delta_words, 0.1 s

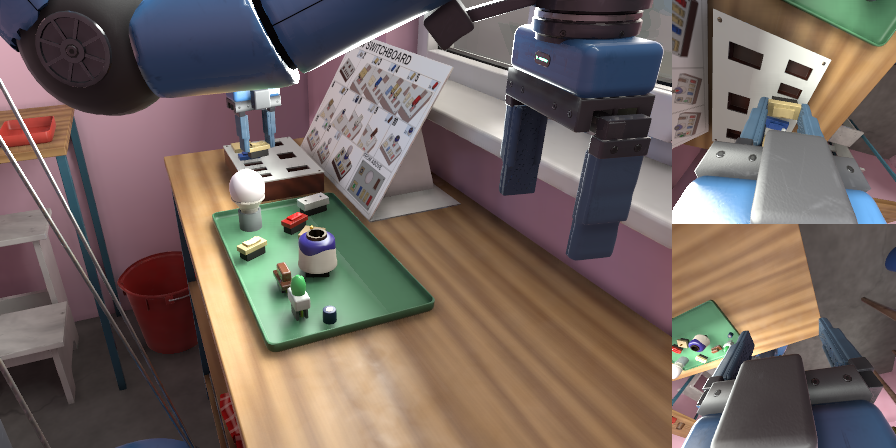R 156 177 361, 0 100 0, 17 0 -99, 94. L -165 359 1045, 0 100 -1, -86 -1 -51, 44. Base. Camera 457, -1 46 89, 100 2 0

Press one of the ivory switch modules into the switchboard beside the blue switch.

R right 0 L left 13 down 10 away 17 cw 8 close 10 B500500500
